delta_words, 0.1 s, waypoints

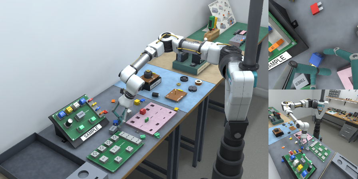R -134 1093 1452, -44 90 5, 89 44 -10, 65, tips 0 41 169, 33 18 200, -33 18 200. Base. Camera 1118, -1 52 86, 100 2 0

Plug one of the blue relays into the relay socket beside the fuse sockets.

R right 0 close 1t500500500i500500500m500500500 B500500500
